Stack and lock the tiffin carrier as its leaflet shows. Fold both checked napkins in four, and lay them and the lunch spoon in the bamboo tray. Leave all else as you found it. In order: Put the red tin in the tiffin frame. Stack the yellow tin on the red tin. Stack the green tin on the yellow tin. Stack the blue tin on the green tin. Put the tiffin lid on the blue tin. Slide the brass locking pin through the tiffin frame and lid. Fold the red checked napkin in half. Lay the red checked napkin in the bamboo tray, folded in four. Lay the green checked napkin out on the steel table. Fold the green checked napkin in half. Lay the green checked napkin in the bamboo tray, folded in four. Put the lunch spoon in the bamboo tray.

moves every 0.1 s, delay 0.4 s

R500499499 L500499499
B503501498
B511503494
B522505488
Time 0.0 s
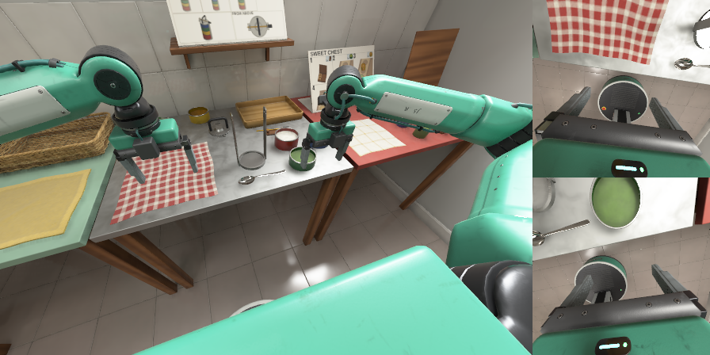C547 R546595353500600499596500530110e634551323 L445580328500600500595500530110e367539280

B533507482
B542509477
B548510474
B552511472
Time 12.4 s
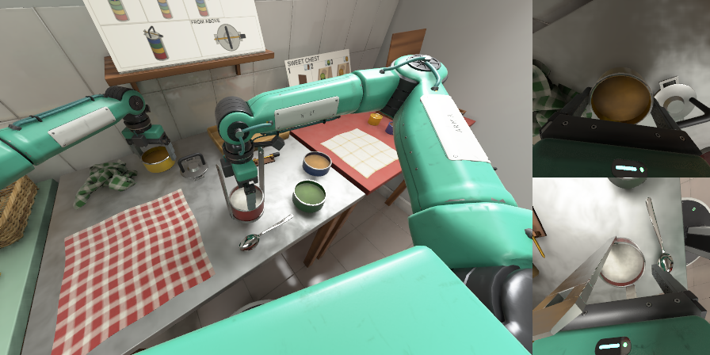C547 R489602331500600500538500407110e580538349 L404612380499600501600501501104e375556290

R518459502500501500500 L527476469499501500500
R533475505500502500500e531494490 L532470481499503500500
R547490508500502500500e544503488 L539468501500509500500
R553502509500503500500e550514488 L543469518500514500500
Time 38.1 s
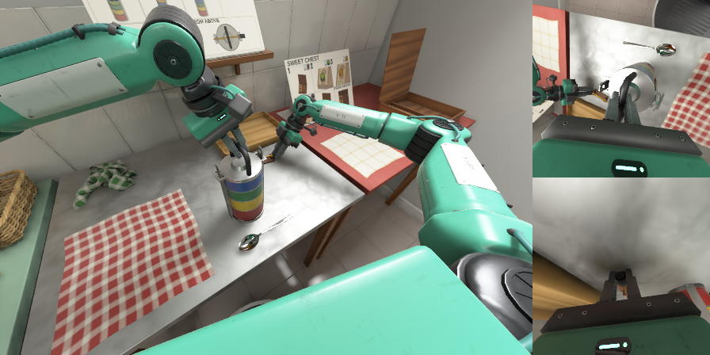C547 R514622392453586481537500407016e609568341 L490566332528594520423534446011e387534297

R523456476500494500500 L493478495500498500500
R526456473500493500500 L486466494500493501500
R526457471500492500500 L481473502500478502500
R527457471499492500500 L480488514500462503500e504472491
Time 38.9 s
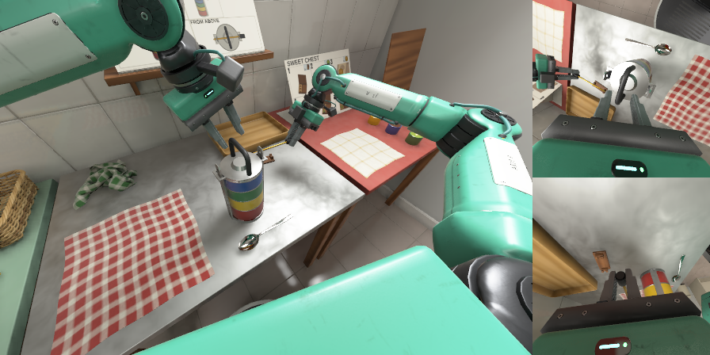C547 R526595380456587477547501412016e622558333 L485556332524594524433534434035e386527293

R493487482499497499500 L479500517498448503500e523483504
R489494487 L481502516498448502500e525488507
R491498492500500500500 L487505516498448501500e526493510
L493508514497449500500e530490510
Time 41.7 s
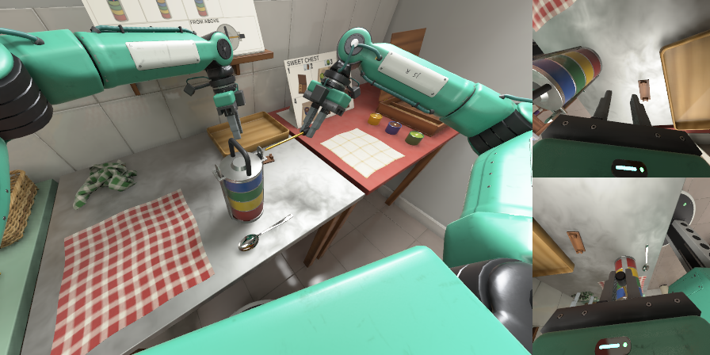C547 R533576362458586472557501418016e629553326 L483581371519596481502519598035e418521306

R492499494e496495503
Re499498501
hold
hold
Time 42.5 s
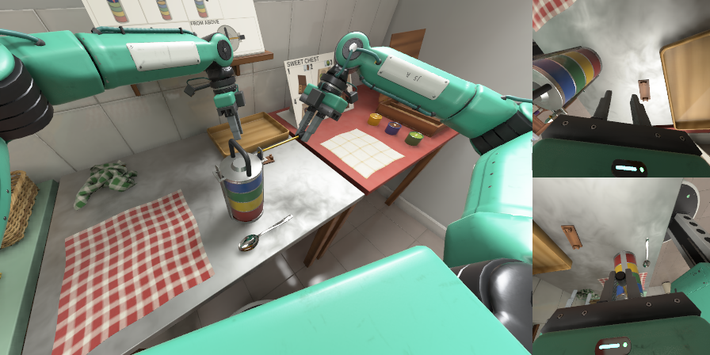C547 R529576358456585472554501416016e630552326 L483582371519596481502519598035e418522306

R493499497500498500500
R488499492
R483499488
R480499485
R480499485
R480499485
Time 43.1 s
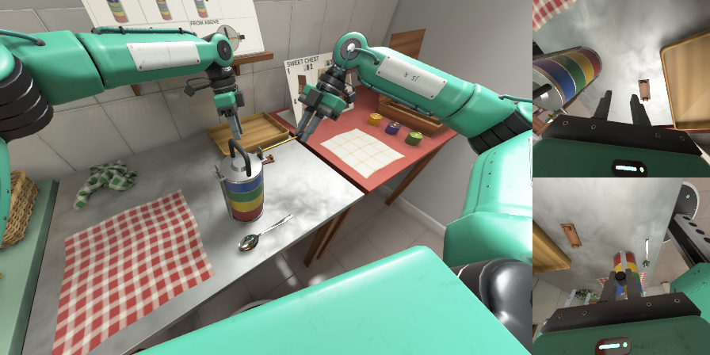C547 R527576357456585471556501417016e629552327 L483582371519596481502519598035e418522306

R480499485
R480499485
R480499485
R480499485e488495508
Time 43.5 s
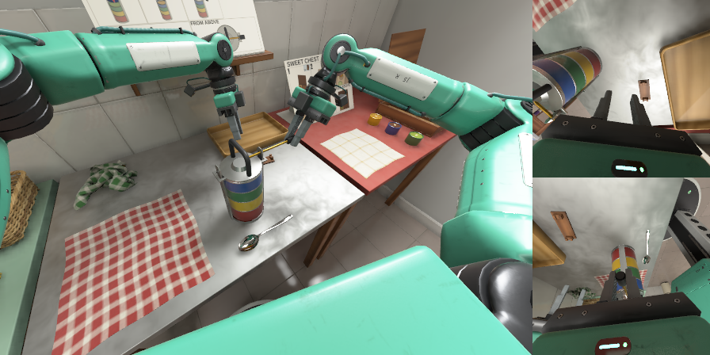C547 R520576352457585471556501417016e625552330 L483582371519596481502519598035e418522306

R480499486
R482499487
R486500489
R492500493
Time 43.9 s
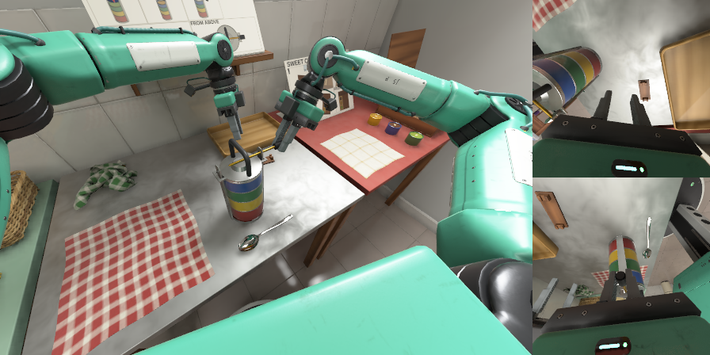C547 R511576346456585471556501417016e620551334 L483582371519596481502519598035e418522306

hold
hold
hold
R499499498
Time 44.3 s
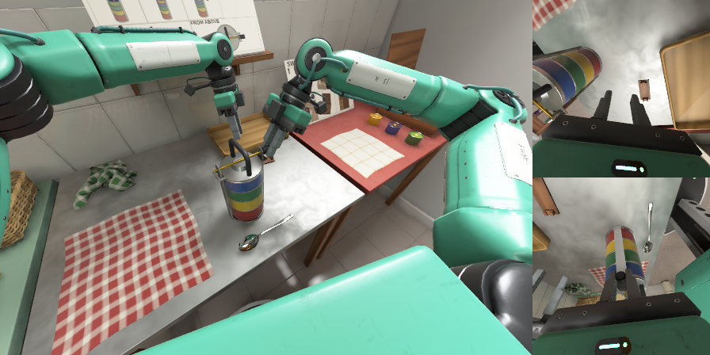C547 R504576341456585471556501417016e616549337 L483581371519596481502519598035e418522306

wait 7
L498499498501501500500
L493501499503507501500
R499500498500500500514 L485503500505516503503
L474506501509528505500
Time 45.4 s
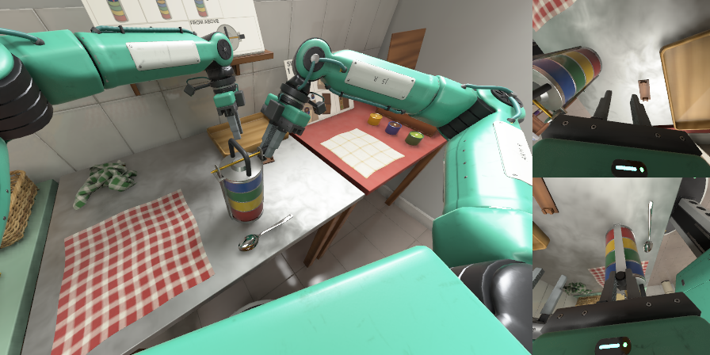C547 R503576341457585471556501417016e615549337 L483582371519596481502519598035e418522306

R499500499500500500510 L465508503513538506500e484498494
L461509504514543507500e479496491
L461509504515545508500e474498489
L462509505515544508500e470500487
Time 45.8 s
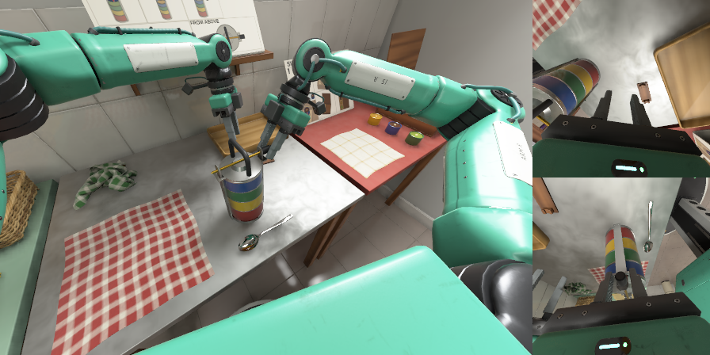C547 R503576340457585471556501417030e615549337 L479583372513598484519514597038e417522306

R501497499 L465507505513541508500e470502486
R505491502 L472505504510533506503e475504489
R511484506501498499500 L482504502507522504500e482504492
R523480508505491498500 L492501500504511502500
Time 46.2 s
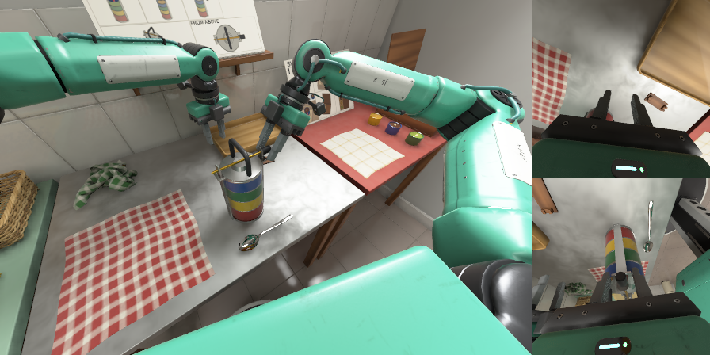C547 R503576341456585471556501417040e615549337 L462587374497600503574500567038e407520301

R534481506510483496500 L498499499
R541488502517472494500 L500499499
R544496498522463492500
R546499497524459491500e513496489
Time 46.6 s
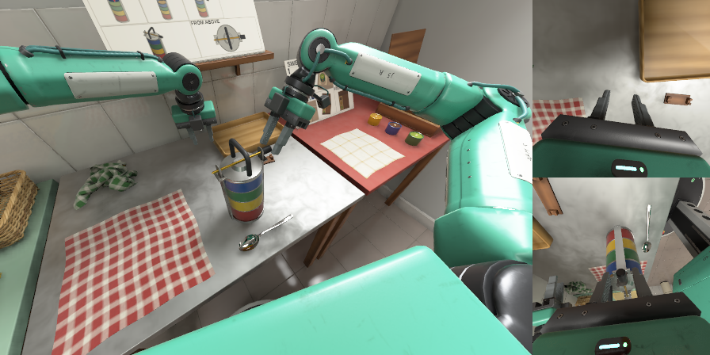C547 R507572343458586471558501419040e617548336 L452590376494598520596500529041e396521296

R546499497525459490500e518496485
R545499497525459490500e521500482
R542498498523461491500e524505479
R531498498518470493500e521506481
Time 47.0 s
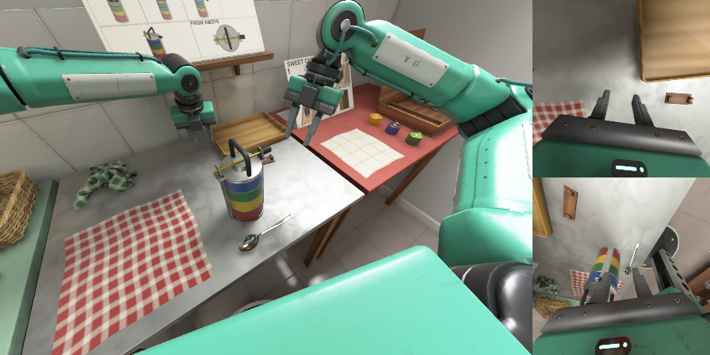C547 R525568344478596482589512455040e621546332 L452590377494598520596500528041e395521296

R520498499512481495500e514503486
R509499499506490497500
hold
hold
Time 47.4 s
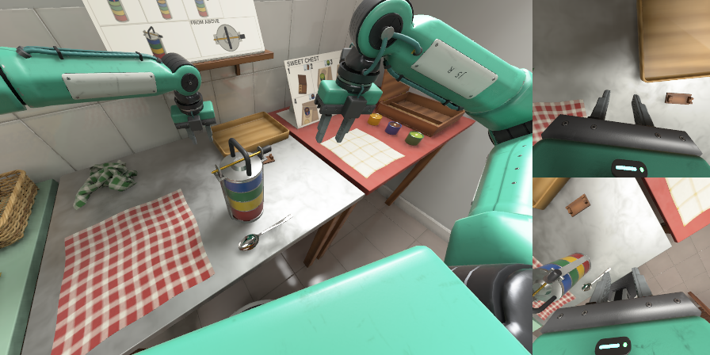C547 R544567343493599509599505516040e631546324 L452590377494598520596500529041e395521296

hold
hold
B494505506
B483513517
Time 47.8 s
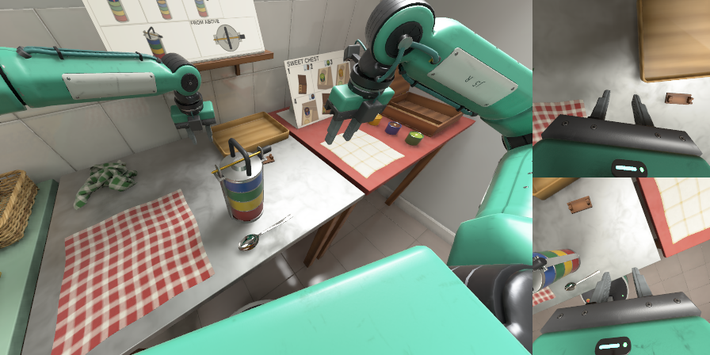C547 R548567343495599516596500530040e636547319 L452590377494598520596500529041e395521296

B472521528
B462528538
B456533543
B453535546
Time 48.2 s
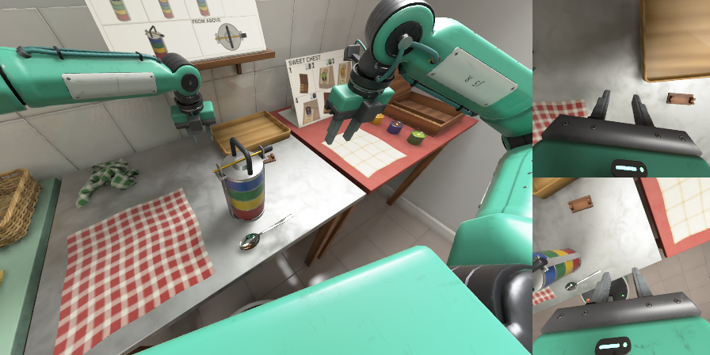C547 R548568343495599516596501529040e636547318 L451590376494598519596501529041e395520296

B454533546
B458530542
B465526536
B475519526
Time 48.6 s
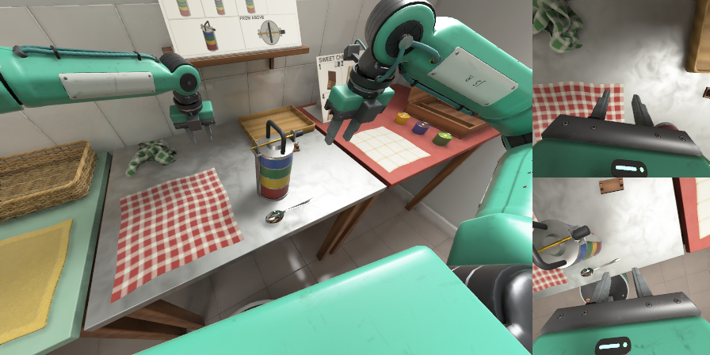C547 R548567342495599516596500529040e639547320 L451590376494598520596500529041e397520300

B487510513
hold
hold
R502500500500500500500
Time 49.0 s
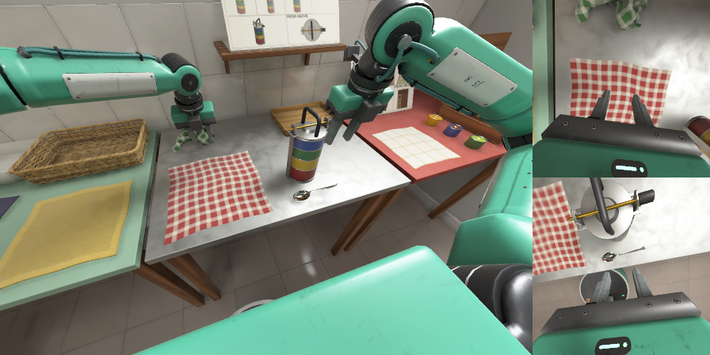C546 R548567343495599516596500529040e638547321 L452589377494598520596500529041e397521300

hold
hold
hold
hold
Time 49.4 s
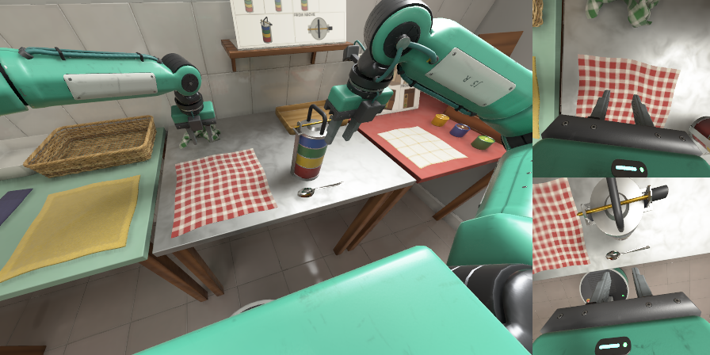C547 R548568343495599516596500529040e635547319 L452590377494598520596500529041e394521296

hold
hold
hold
hold
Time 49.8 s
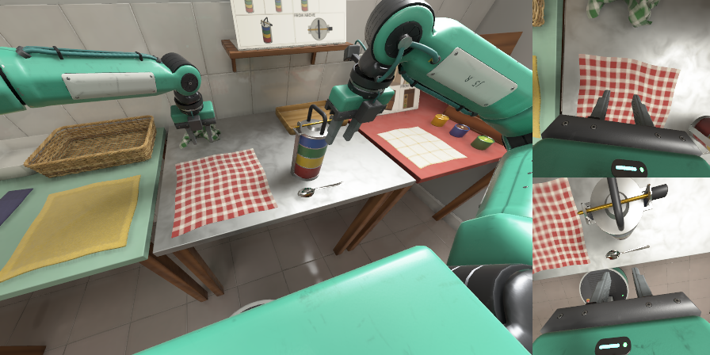C547 R548567343495599516596500529040e636547320 L452590377494598520596500529041e395521296

Re502492496
Re503486493
Re503486493
Re502487494
Re502488494
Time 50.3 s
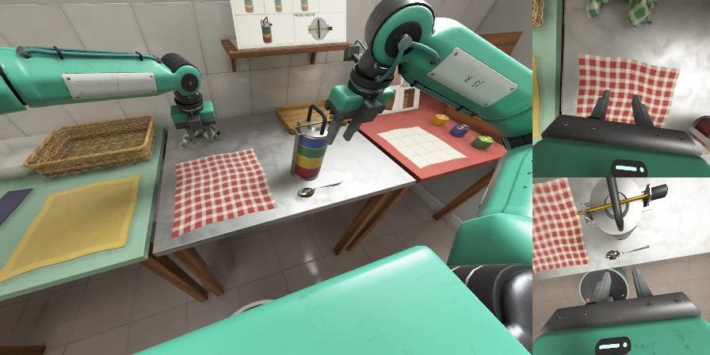C547 R548567343495599516596500529040e636547319 L452590377494598520596500529041e395521296

Re502489494
hold
hold
hold
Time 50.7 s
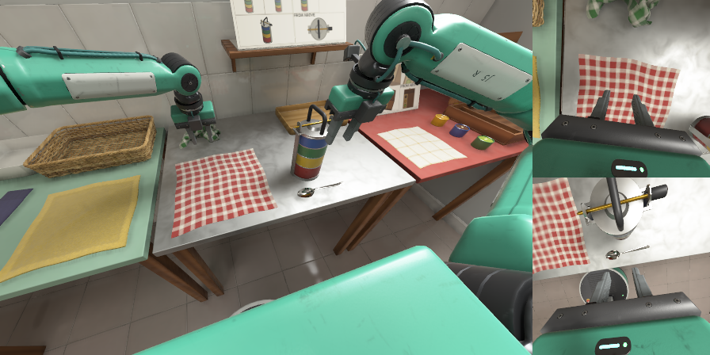C547 R548567343495599516596500529040e637541316 L452590377494598520596500529041e395521296

hold
R493506497 L508503504
R486514495 L517508511
R477525493 L530514520
R468534491 L540518526e543517527
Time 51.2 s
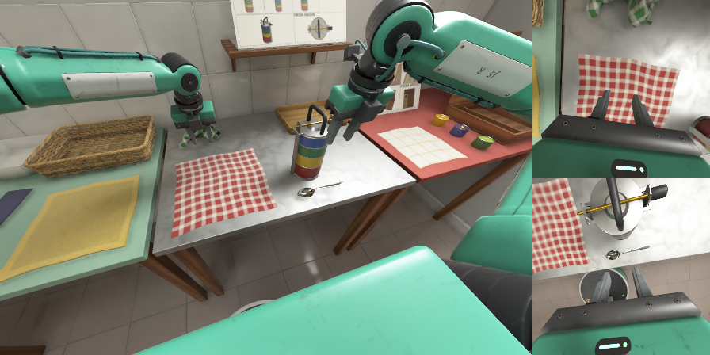C547 R548567343495599516596500529040e638538314 L452590377494598520596500529041e395521296

R464539489 L545520529e550520527
R463540487 L546520530e554524525
R463539488 L545521529e556529522
R463539488 L543521528e557533518
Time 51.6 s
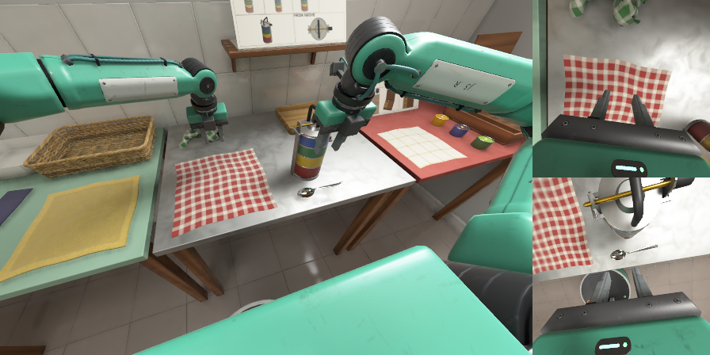C547 R541576341496599516596500529040e635538318 L462594384494598519596500529041e402524302

R463540488 L533525523e549533513
R466539490501500501500 L519527516e535529508
R474537494 L507524510
R484534498e481515512 L501520505
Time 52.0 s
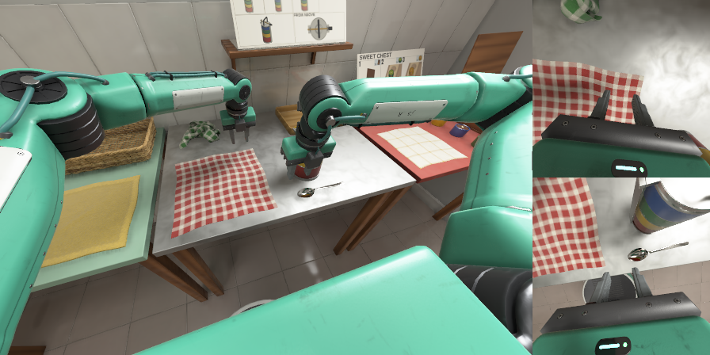C547 R524594336496599516596499529040e621538331 L482604397494598519596500529041e425534312

R493526500 L499511501
R497518501
R499510501
hold
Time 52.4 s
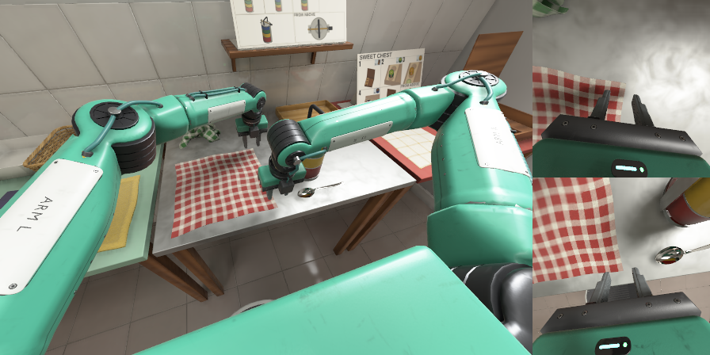C547 R512612333496599517596499529040e605543342 L490615403494598519596500529041e441546316

hold
hold
hold
hold
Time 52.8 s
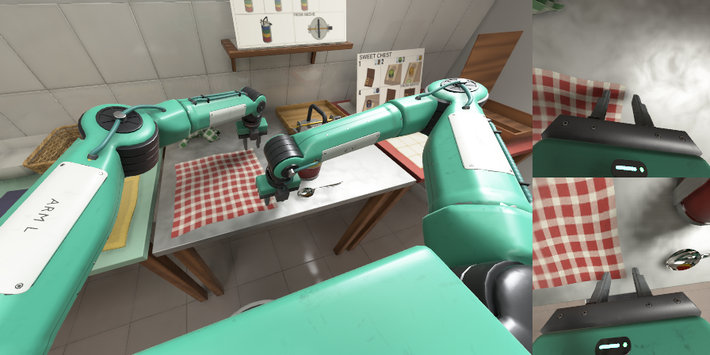C547 R511619334495598517596500529040e602547344 L490617404494598520596500529041e442548316

hold
L498498498
hold
L499499499
hold
R499500499 L500500499
R499506500 L499506500
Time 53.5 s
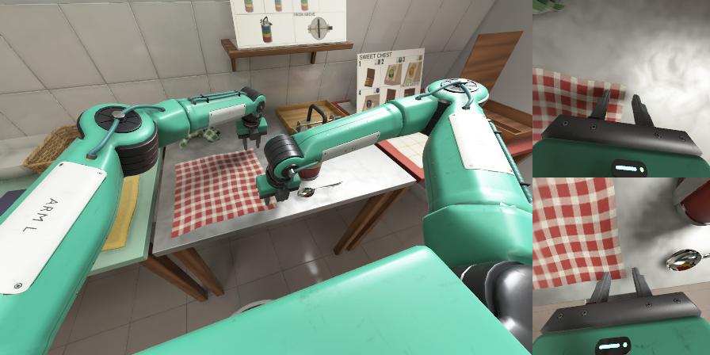C547 R511619334495598517596500529040e602547344 L489617404494598520596500529041e441548316

R499512501 L498512501501499500500
R499509501 L498511501
R499504500 L498505500
R499502499 L499501499
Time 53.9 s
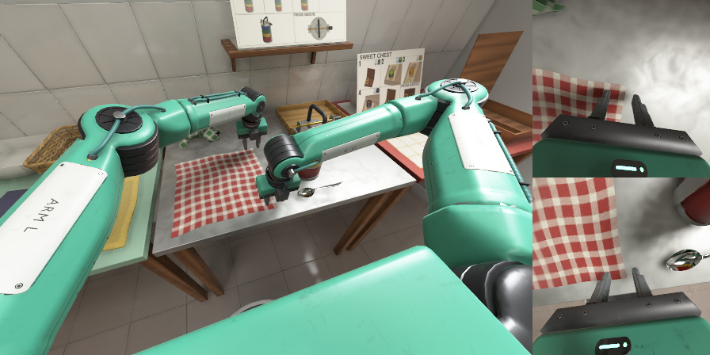C547 R511619334495598517596500529040e602547344 L489617404494598520596500529041e442548316

R499501499 L499501499
R499502500 L499502499
hold
hold
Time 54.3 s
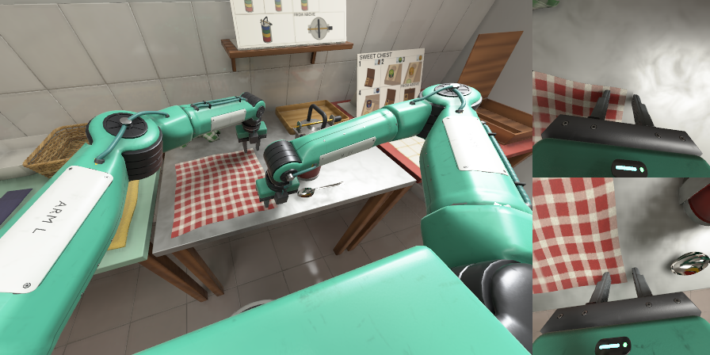C547 R510623335495598517596500529040e602549344 L489622405494598520595500530041e442551316

R500502499500500500487 L499502499500500500486
L499502498
R500501498500500499474 L500502497500500499476
R500501499 L500502498
R500502500500500499494 L500502499500500500493
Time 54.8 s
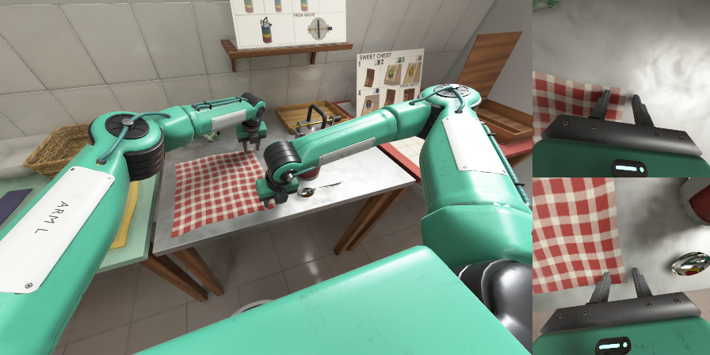C547 R510623335495598517596500529040e602550345 L489622405493598520595500530041e443551317

R500502500500500500494 L500502499500500500493
R501502499500500500495 L500502498500500499495
R501501499
R500501500500500499500 L499502499
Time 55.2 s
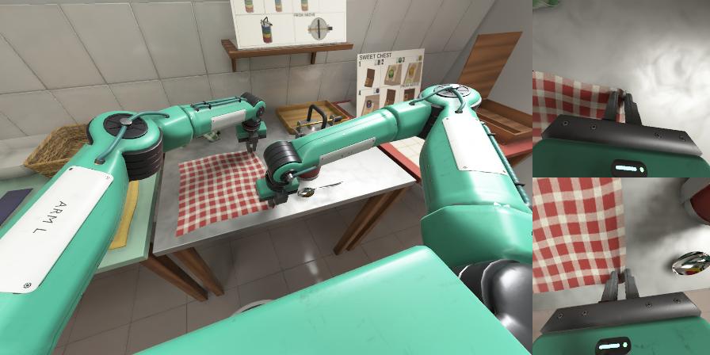C547 R510623335495598517596500529004e602550345 L489622405494598520595500530004e442551317

hold
hold
R493493497500500499500 L493494497
R485483494 L485484494
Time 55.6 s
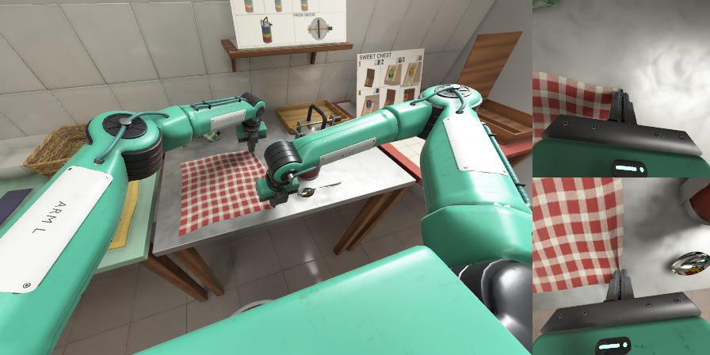C547 R510623335494598517596501529002e602550344 L489622405494598520595499530002e442551317

R474470491501500498500 L474470491500501498500
R467460487501500497500 L467460487500501497500e460473492
R464459486501500497500 L464458485501500497500e459471489
R463463486501500497500 L464461485501500497500e460476487
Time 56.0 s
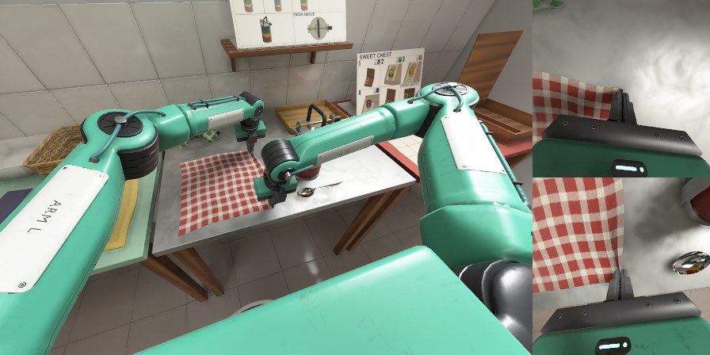C547 R508621334495599516596500529002e600549345 L487620404494598520595500530002e440550316

R462473486501500497500 L462472485500500497500e459484485
R459485485501500497500 L459485485500500496500e458491484
R455499484501500496500 L455498484501500496500
R453509483502500495500 L453509483501500496500
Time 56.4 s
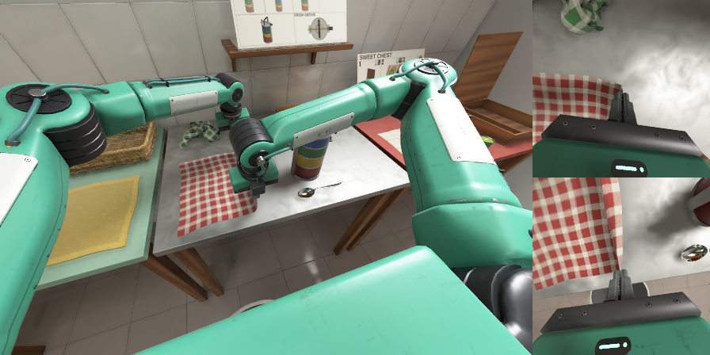C547 R494605330499598518596495529002e584539349 L473604399498598522596496529002e423538313

R453516483502500496500e438503494 L454516483501500495500
R456519483502500497500 L455519483501500496500e460511479
R461521485501500497500 L461520485501500497500e467512481
R466522487501499497500 L466520487501500497500e472516484
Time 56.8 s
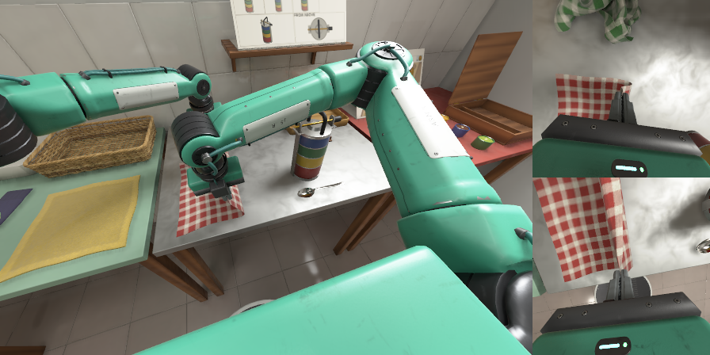C547 R476601324506598519595489529002e560533350 L454599393503597523595490529002e403533305

R472521490501500498500 L471521489500500497500e477517486
R477520491501500498500 L476520490500500497500e482514488
R482517492 L482517492501500498500
R486514494501500499500 L486513494501500499500
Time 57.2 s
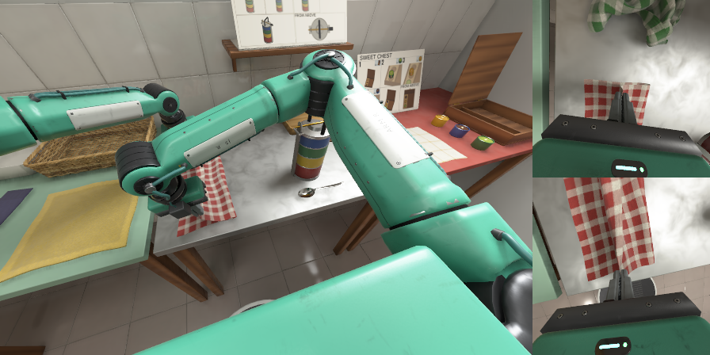C547 R457610317512597521594482529002e534535346 L436608387509596525594484528002e385537296

R493507497 L493507497
hold
hold
hold
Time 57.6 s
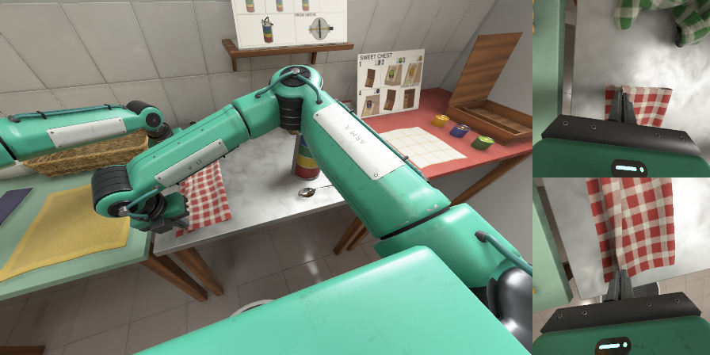C547 R447618314515596522594479529002e520541342 L425617383513596525594480528002e376543289

hold
hold
hold
R502500500 L502499500
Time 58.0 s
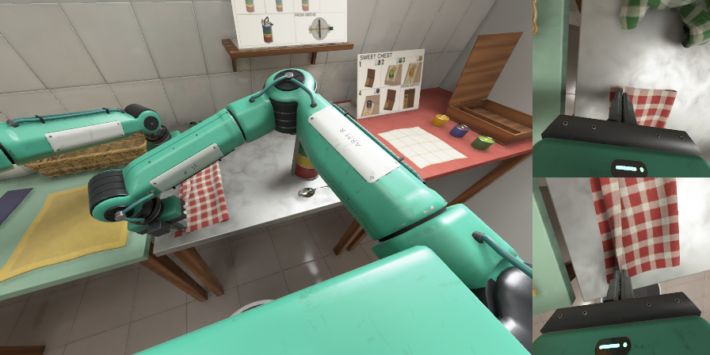C547 R445619313515596523594479528002e517542341 L424618383513596525594480528002e375544288

hold
hold
hold
hold
hold
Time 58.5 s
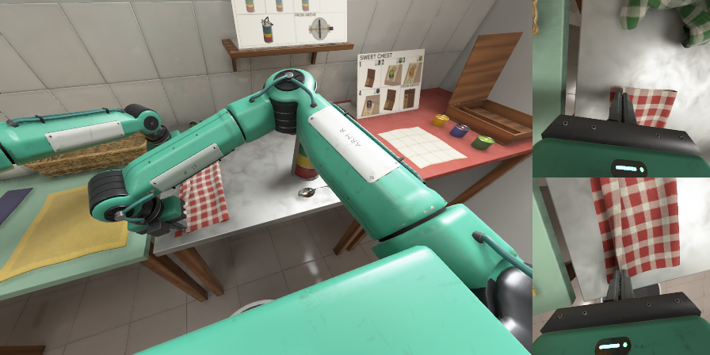C547 R445619313515596523593479528002e517542341 L424618383513596525594480528002e375544289

R501499499e499492498
Re496475492
R501499499e493463486
Re492460482
Re491462479
Re490465477
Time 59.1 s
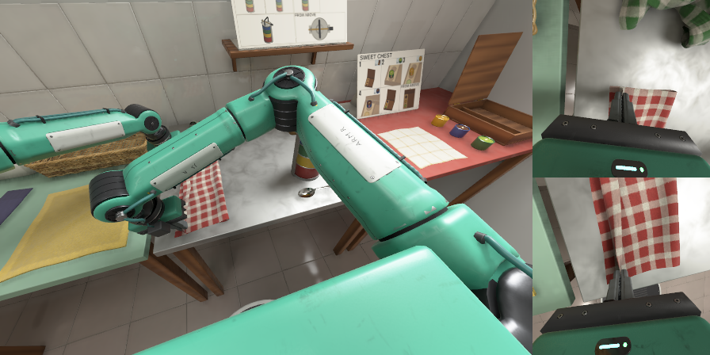C547 R446620313515596522594479528002e517541340 L424618383513596525594480528002e375544289

Re489467475
Re488469473
Re488472471
Re490481477
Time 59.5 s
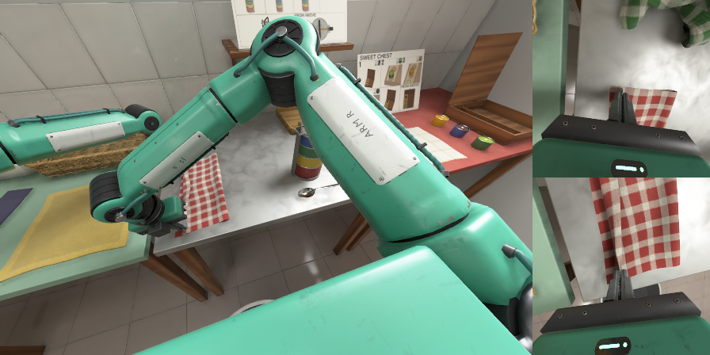C547 R446620313515596523594479528002e513523333 L424618383513596525594480528002e375544289

hold
hold
hold
hold
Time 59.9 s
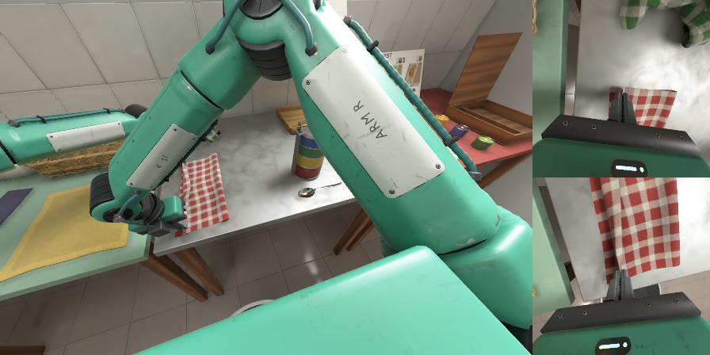C547 R445620313515596523594479528002e508509320 L424618383513596525594480528002e375544289

hold
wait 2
R501499499500500500510 L501499499500500500512
R496499497500499500505 L499498498
R491499496500499500516e495510504 L496497497500500500518
